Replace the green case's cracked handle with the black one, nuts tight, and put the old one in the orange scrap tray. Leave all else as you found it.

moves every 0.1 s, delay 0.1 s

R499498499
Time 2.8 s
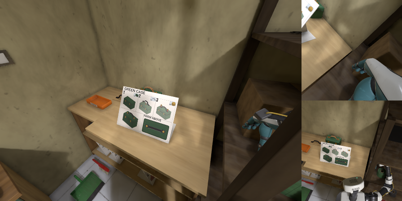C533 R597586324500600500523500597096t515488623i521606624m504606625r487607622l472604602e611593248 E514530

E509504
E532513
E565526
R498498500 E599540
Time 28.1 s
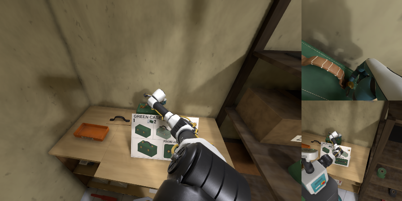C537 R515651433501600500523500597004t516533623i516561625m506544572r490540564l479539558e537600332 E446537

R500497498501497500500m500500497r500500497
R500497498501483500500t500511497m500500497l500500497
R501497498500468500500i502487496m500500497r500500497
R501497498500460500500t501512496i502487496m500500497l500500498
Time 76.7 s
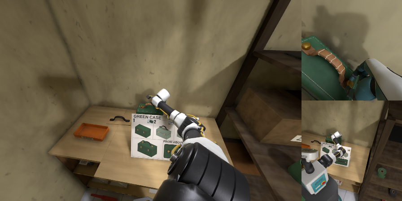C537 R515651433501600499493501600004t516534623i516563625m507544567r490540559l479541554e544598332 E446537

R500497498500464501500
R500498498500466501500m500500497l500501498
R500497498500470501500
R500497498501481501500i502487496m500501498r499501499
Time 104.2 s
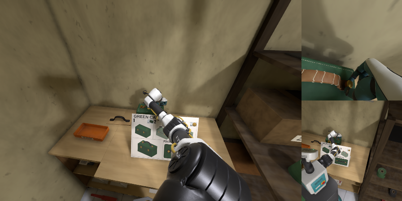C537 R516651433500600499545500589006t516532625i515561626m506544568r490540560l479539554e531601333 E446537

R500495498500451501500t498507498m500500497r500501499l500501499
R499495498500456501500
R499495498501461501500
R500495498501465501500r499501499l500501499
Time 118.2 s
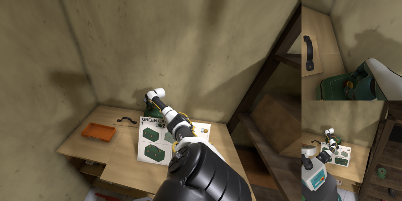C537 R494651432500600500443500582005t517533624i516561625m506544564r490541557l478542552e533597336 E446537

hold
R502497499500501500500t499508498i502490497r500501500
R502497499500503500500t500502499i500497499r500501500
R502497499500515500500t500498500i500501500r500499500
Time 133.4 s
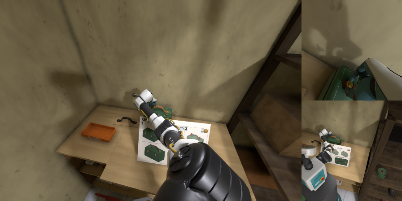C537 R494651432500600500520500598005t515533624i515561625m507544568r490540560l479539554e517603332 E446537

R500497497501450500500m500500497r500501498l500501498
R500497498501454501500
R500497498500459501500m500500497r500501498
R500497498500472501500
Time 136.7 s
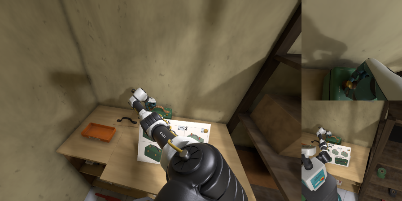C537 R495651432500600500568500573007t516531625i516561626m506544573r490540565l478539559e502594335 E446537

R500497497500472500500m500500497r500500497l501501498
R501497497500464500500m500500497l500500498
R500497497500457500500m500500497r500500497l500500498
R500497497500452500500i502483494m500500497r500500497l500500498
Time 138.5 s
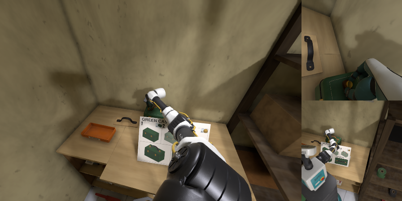C537 R494651432500600500444499583008t515531625i515562627m507545563r490542557l478542551e533597335 E446537

R500498497500540500500r500498504l500499503
R500498498500546500500t500498500i500503499m500499507r500499504l500499503
R499498498500550500500m500497506l501499506
R499499498500551499500m500499507r500500502l500500504
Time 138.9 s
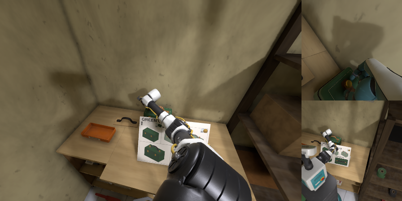C537 R495650432499600500489500599017t515525625i515569626m507545565r490541560l478540553e529602332 E446537

R498498498500547499500i500499500m500501504r500500502l500500503
R499498499500541499500i500499500m499501504r500500502l500500502
R500498498500535499500r500500502
R500498497500527499500r500500502
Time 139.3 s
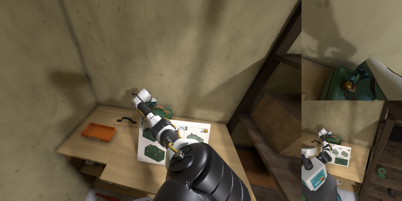C537 R495651432499600500549500587015t515526624i515568625m507544572r490541563l478540557e511600333 E446537

R499498497500515499500m500500501r500500502l501500501
Rr500500502
Rl501499501
R501497497
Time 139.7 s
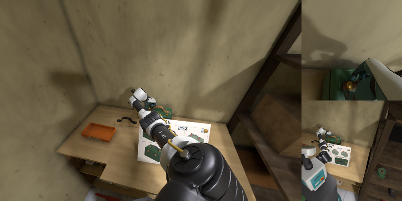C537 R495651432500600500569500572015t515526624i515568625m506543574r490541565l479540559e501593336 E446537

hold
hold
Rt500505500i500495500
Rt500502500i500497500
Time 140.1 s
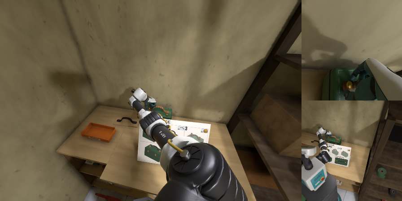C537 R495651432500600500569500573015t515526624i515568625m506543574r490541566l479539560e501593336 E446537

R500497497t501507499i501494499m500500499r500500499l500500499
R500497497500499500500t500500499i500495500m500500501r500500501l500501500
Rt500499500l500501500
R501498497500497500500t499500500i500501500m500500501r500500501
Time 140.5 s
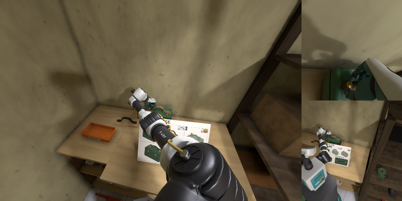C537 R494651432500600500568500573009t515529624i515563625m506543574r490540566l479539559e501593335 E446537

R501498497500488500500t501506499i501496498m500500499r500500499l500500499
R501498497500476500500t501512497i502491496m500500497r500500497l500500497
R501498498500468500500t502514496i502488496
R501497498500461501500t500512496m500500497r500500497
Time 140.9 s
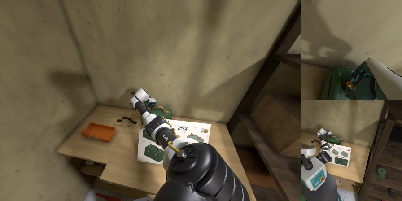C537 R495651432501600500552500586006t516531624i516561624m506544573r490540564l479540558e507599334 E446537

R500497498500454501500i501489497m500500497r500500497l501501498
R500497498501450501500t499511497m500500497l501501498
R500497498501450501500i501488496m500500497r500500497l501501498
R500497498500453501500m500500497r500500497l500500498
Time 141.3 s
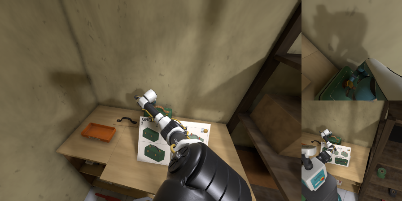C537 R494651432500600500494500600005t516533623i515562625m506544569r490540561l479541555e525603332 E446537

R500497498500457500500
R500497498500465501500i502487496m500500497r500501497l500500498
R500497498500479501500
Rm500500497l500501498
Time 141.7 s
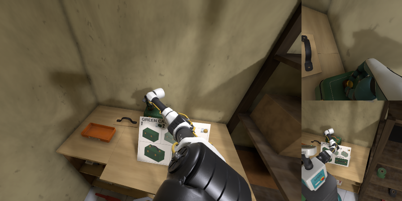C537 R494651432500600500444500583005t516533624i515562625m506544566r490541558l479541553e533598335 E446537

hold
Rm500501498r499501499
Rt500509498i502489497
Rt500504499i501495499r500501500
R501497498500502500500t500499500i500501500m500499501r501499501
R501497498500512500500t500497500i500503500m500499501
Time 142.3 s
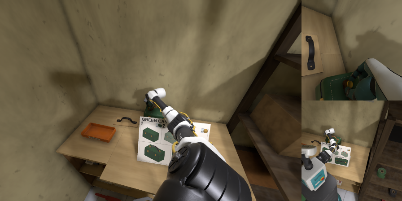C537 R494651432500600500441500581006t516532624i516562625m507545563r490542556l478542551e533597336 E446537

R500498498500526500500t500497500i500503500
R500498498500536500500
R500499497500544500500m500500501l500500501
R500498498500549499500t500498500i500501500m500500505r499500503l500499501
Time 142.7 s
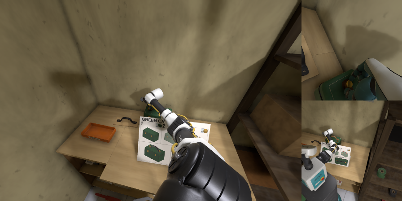C537 R494651432499600500466500594010t515529624i516565625m507544564r491541557l478542551e532600333 E446537

R499498499500552499500m500500506r499499504l500498505
R499498499500551499500t500498500i500501500l500499503
R499498498500544499500r500501504
R499498498500535499500m500500502r500501504l501499503
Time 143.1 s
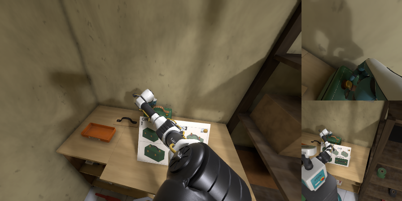C537 R495651432499600500531501595013t515528624i516566625m507544569r490540561l478540555e517603332 E446537

R500498498500530499500m500500502r500500504
R500498497500523499500m500500502l501499504
R500497497500513499500m500500502l500500502
Rm500500502r500500501
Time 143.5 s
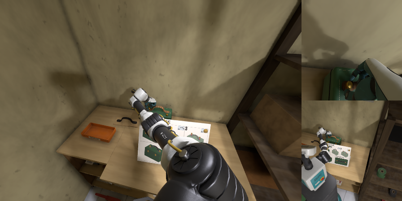C537 R495651432500600500568500574013t515527624i516567625m507543572r490540565l479539558e501594335 E446537

Rm500500502
hold
Rt500504500i500495500
R501498497t500501500i500498500
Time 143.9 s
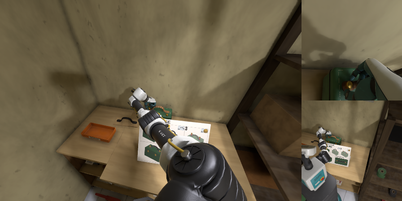C537 R495651432500600500570500571013t515527624i516567625m507543574r490540566l478539559e499591336 E446537

Rt500505499i500494498m500500499r500500499l501500499
Rt499503500i500495500m500500501r500499500l501500500
R501497497501499501500i500497501r500499500
Rt500499500i500502500l500500501
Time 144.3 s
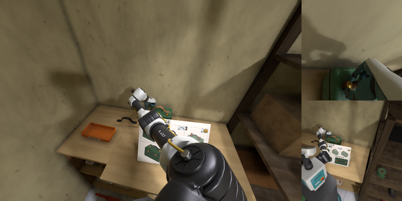C537 R495651432500600500570500571008t515530624i516562625m507543573r490540566l479539559e499592336 E446537

R501498497500497500500t501504499i501497498m500500499r500501499l500500499
R501498498500488500500t501510497i501491496m500500497r500500497l500500497
R501498498500477500500t501512496i501489496
R501497497500470500500t501511497m500500497r500500497
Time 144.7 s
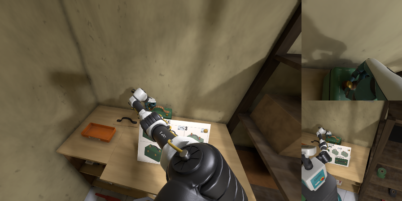C537 R495651432500600500566500575007t515531624i516561624m507543573r490540565l479539558e503595335 E446537

R501497498500463500500t501512497i502489497m500500497r500500497l501501498
R500497498500456500500t500511497m500500497r500500497l501501498
R500497498500450500500t499511497m500500497r500500497l501501498
R500497497500447501500m500500497r500500497l500500498
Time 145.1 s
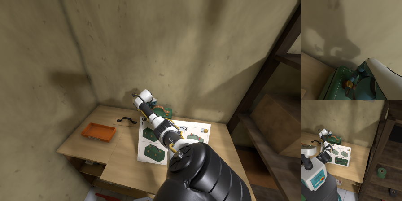C537 R495651432500600500524500597005t517532624i516561625m507544570r490540561l479540555e519603332 E446537

R500497498500450501500
R500497498500456501500m500500497r500501497l500500498
R500497498501462501500
R500497497501475501500i502487495m500500497l500501498
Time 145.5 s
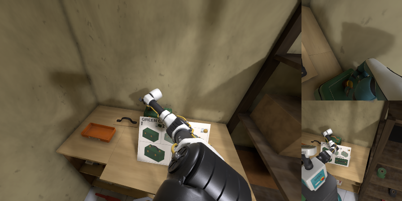C537 R494651432501600500460500592005t516533623i516562625m507544567r490540558l479540553e532600334 E446537

hold
Rm500501498r499501499l500501499
hold
hold
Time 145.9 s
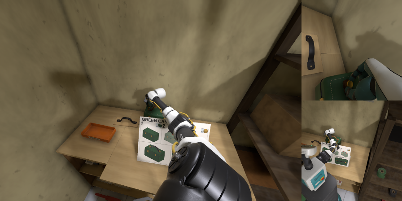C537 R494651431500600501441499581005t515533623i516562625m507545563r490541556l478541551e534597335 E446537

Rt500505499i501493498
R501497498499503500500t501500500i500499500m500499501r501500500
R501497498499515500500t500498500i500502500
R501498498500528500500t500497500i500502500
R500498498500539500500
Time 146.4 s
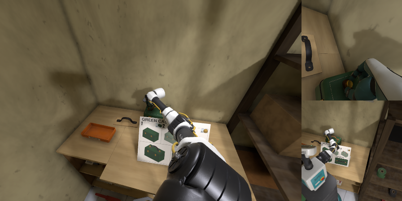C537 R494651431500600500451500587008t515531624i516564625m507544564r491541556l478541551e533597335 E446537

R500499498500546500500i500501500
R500498499500550500500
R500498498500552500500
R499497499501550499500t500498500m500500504r499500503l500499503
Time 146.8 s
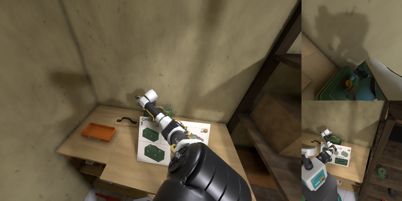C537 R495651432499600500510500600010t515530624i516565625m507544564r491541556l478541551e526603332 E446537

R499498498500542499500i500501500m499500506r499499503
R499498498500535499500t500497500m499500506r500499507l501498504
R500498498500530499500i499502500m499500505l501499505
R500498498500521499500t500499501m500500504r500500504
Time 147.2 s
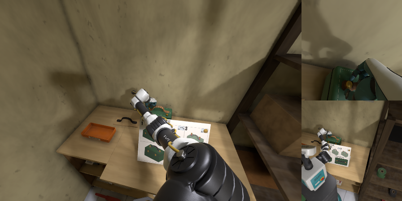C537 R495651432499600500560500580013t515527624i516566625m506543570r490540561l479540555e508599333 E446537

R500497497m500500502r500500502l500500503
Rm500500502r500500502l500500502
Rm500500502r500500502
hold
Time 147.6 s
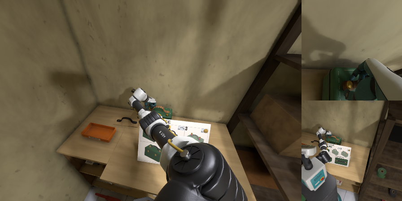C537 R495651432500600500570500571014t515527625i515568625m506543573r490540565l479539559e500593336 E446537

Rt500506500i501492501
Ri501490501
Ri500494500
Ri500497499
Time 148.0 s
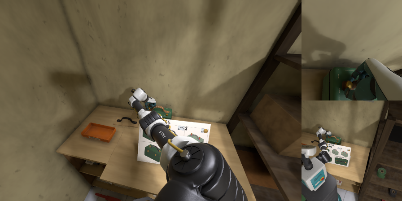C537 R495651432500600500570500571008t515530625i516562626m506543574r490540566l479539559e500593336 E446537

Rt501507498i501493497m500500499r500500499l500500499
R500498498500499500500t501513496i502488496m500500497r500500497l500500497
R500497498500495500500t502515495i503486495l501500497
R500497498500484500500m500500497r500500497
R501497498500474500500t502515495i502485495m500500497r500500497l501501498
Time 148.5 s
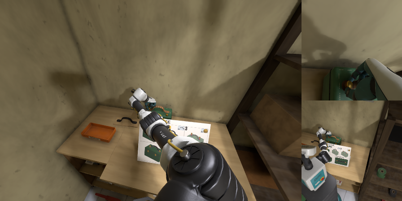C537 R495651432500600500567500574005t515532624i516561625m506543572r490540563l479539557e501593335 E446537

R501497498501468500500m500500497l500500498
R501497498501461501500m500500497r500500497l500500498
R500497498500454501500m500500497r500500497l500500498
R500497498500450500500
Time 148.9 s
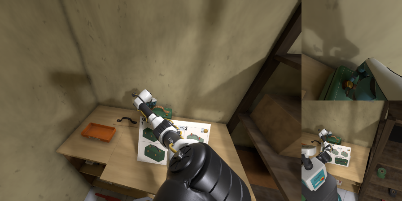C537 R495651432500600500526500596005t515532624i515561625m506544568r491540560l479539554e516603332 E446537

R500497498500449500500t501514496m500500497r500501497l500501498
R500497497500453501500
R500497497500458501500m500500497
R500497497500466501500m500501498r499501499l500501499
